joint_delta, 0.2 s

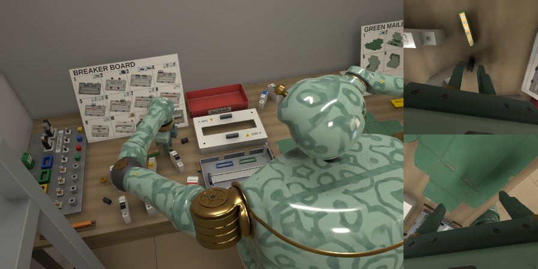R joints 89 73 -77 135 -129 115 -114, 362 -291 952, 0 0 -100, -67 -74 0, 110. L joints 76 38 -73 76 106 -107 -47, 576 271 836, 0 0 -100, 90 -44 0, 28. Torso joints 281. Base. Camera -211 337 1761, 65 -17 -74, -30 -95 -5

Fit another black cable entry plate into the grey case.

L485493502487480519485500 B500500500
